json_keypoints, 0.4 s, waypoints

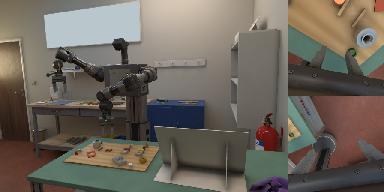R 454 -365 390, 0 0 -100, 0 -100 0, 110. L 450 92 88, -1 0 -100, 54 -84 -1, 49. Base. Camera 1616 1050 557, -87 -48 -14, -48 88 -4
{"right": {"points": [454.5, -364.8, 510.1, 454.5, -299.9, 390.1, 454.4, -429.9, 390.2]}, "left": {"points": [451.2, 91.3, 208.1, 468.8, 62.4, 87.9, 431.6, 121.0, 88.3]}, "base": [0.0, 0.0, 0.000]}

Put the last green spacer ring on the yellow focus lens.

{"right": {"points": [455.0, -364.1, 510.0, 454.9, -299.2, 390.0, 454.9, -429.2, 390.0]}, "left": {"points": [462.7, 24.9, 172.0, 481.6, -4.7, 52.1, 444.1, 53.7, 51.9]}, "base": [0.0, 0.0, 0.001]}
